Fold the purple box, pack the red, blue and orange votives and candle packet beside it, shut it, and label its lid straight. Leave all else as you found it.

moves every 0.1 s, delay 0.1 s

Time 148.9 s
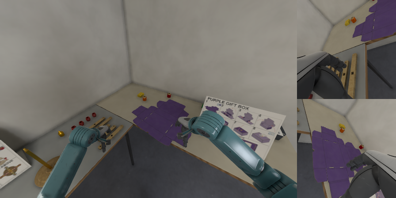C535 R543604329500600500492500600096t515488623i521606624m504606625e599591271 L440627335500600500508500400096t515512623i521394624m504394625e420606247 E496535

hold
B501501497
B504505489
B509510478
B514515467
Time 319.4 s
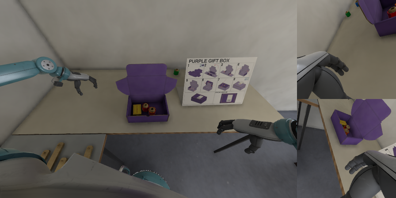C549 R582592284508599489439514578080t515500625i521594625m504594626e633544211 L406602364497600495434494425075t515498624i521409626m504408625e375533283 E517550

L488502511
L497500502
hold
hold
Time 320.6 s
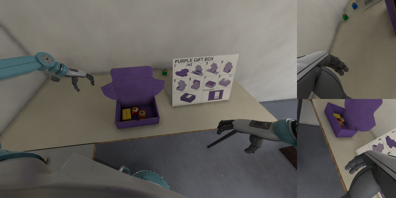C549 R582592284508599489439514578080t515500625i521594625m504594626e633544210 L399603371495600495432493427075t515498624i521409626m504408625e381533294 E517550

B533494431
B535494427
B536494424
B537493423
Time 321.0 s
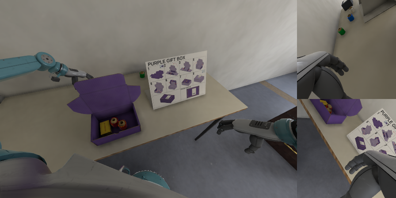C550 R582592284508599489439514578080t515500625i521594625m504594626e633544211 L399603371495600495432493427075t515498624i521409626m504408625e379533290 E517550

B537493422
B537493424
B535494427
B533494431
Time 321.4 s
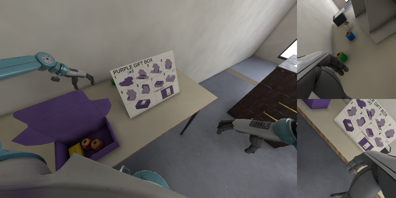C550 R582592284508599489439514578080t515500625i521594625m504594626e633544211 L399603371495600495432493427075t515498624i521409626m504408625e379533290 E517550

B530495436
B527496444
B523496452
B519497461
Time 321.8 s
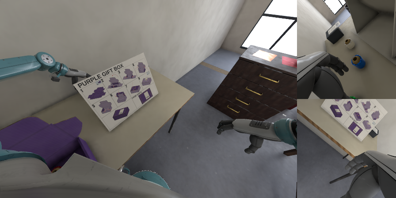C550 R582592284508599489439514578080t515500625i521594625m504594626e633544210 L399603371495600495432493427075t515498624i521409626m504408625e380533293 E517550

B514498471
B509499481
B504500491
hold
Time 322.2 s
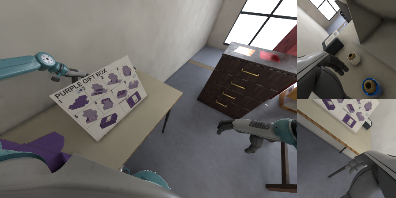C550 R582592284508599489439514578080t515500625i521594625m504594626e633544211 L399603371495600495432493427075t515498624i521409626m504408625e379533290 E517550

hold
hold
hold
L503517491t500497500i500501500m500502500
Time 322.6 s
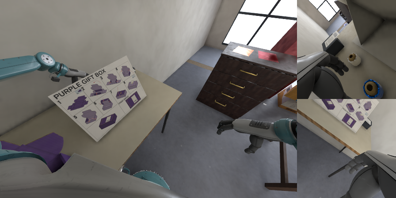C549 R582592284508599489439514578080t515500625i521594625m504594626e633544211 L399603371495600495432493427075t515498624i521409626m504408625e379533290 E517550

L505533483501500499500t500494500i500504500m500505500
L504538485
L503535492501500499500t500494500i500504500m500505500
L502533497t500495500i500504500m500505500
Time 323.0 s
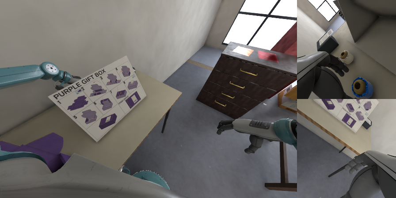C549 R582592284508599489439514578080t515500625i521594625m504594626e633544211 L400614366496600496432494427067t515494624i521412626m504412625e378535288 E517550

L500530499t500495500i500504500m500505500
L499519500t500495500i500504500m500505500
Lt500496500i500504500m500505500
Lt500496500i500505500m500505500
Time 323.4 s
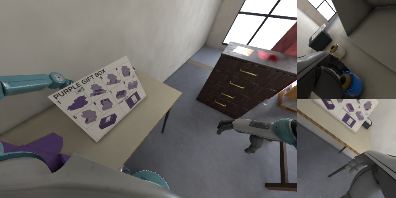C550 R582592284508599489439514578080t515500625i521594625m504594626e633544211 L401626365496600496432495427055t515488624i521417626m504418625e380538291 E517550

Lt500496500i500505500m500505500
L500500500t500496500i500505500m500505500
Lt500496500i500505500m500505500
Lt500496500i500506500m500505500
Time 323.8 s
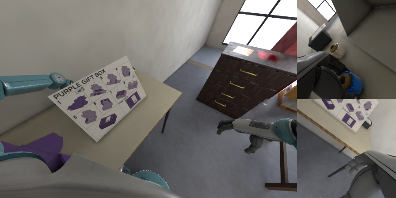C550 R582592284508599489439514578080t515500625i521594625m504594626e633544211 L401625365496600496432495427045t515483624i521423626m504424625e380538291 E517550

Lt500496500i500506500m500505500
Lt499500500i500501500m500501500
Lt500495499i500502499
Lt501491499i500504499m500501499
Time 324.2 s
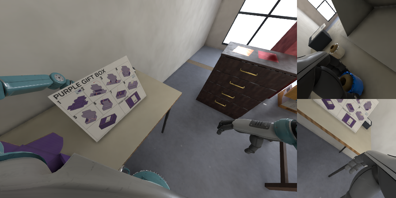C549 R582592284508599489439514578080t515500625i521594625m504594626e633544211 L401625365496600496432495427042t515483625i521426626m504427626e380538291 E517550

Lt501488498i500506499m500503499
Lt501490499
Lt501489499i499508499m500505499
hold
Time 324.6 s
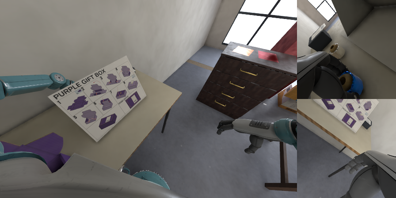C549 R582592284508599489439514578080t515500625i521594625m504594626e633544211 L401625365496600496432495427040t515481624i522426625m504426625e380538291 E517550

L500500499
Lt501489498
hold
hold
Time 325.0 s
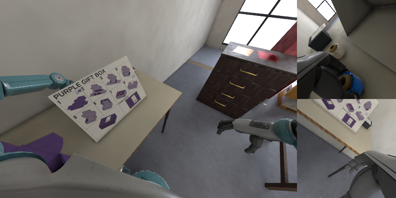C549 R582592284508599489439514578080t515500625i521594625m504594626e633544211 L401625365496600496432495427040t515481625i521426626m504427625e380538291 E517550

L499488500
L499475501
L498465503
L498461506
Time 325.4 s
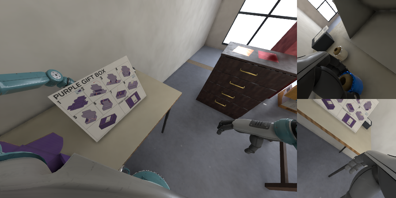C549 R582592284508599489439514578080t515500625i521594625m504594626e633544211 L400617366496600496432495427040t515481624i521426626m504427625e378536288 E517550

L496459508
L496460508
L497474505
hold
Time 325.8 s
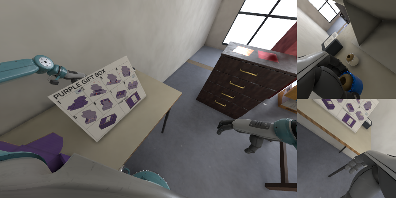C549 R582592284508599489439514578080t515500625i521594625m504594626e633544211 L399602368496600496432495427040t515481624i521426626m504427625e377533286 E517550

hold
hold
hold
B498500503
B492499513
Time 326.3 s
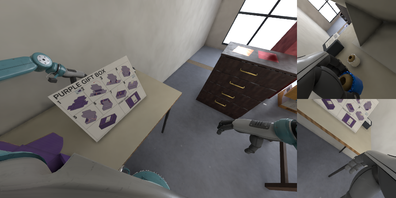C550 R582592284508599489439514578080t515500625i521594625m504594626e633544211 L399602368496600496432495427040t515481624i521426626m504427625e377533286 E517550

B484497526
B476496540
B468495551
B463493560
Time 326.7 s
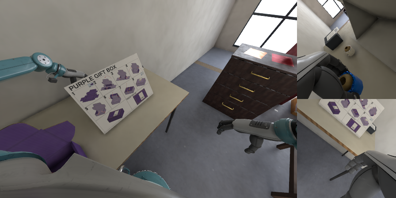C550 R582592284508599489439514578080t515500625i521594625m504594626e633544211 L399602368496600496432494427040t515481624i521426626m504427625e377533286 E517550

B459492567
B457491571
B456491573
B457492572
